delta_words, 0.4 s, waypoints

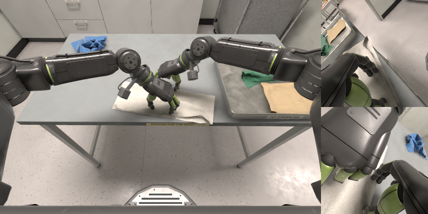R 27 486 438, -1 100 1, -98 -1 22, 55, tips 15 12 124, 24 82 125, 6 82 125, -10 40 66, -21 39 60. L 5 487 332, 1 100 0, -98 1 20, 56, tips 15 -11 124, 24 -82 125, 6 -82 125, -10 -40 66, -21 -39 60. Base. Head 0 55. Camera 1329, 0 82 57, 100 0 0

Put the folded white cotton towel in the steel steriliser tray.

R down 7 open 1t500499500i500500500r500500499l500500500 L down 7 open 1t500501500i500499500m500500500r500500500l500499500 B500500500
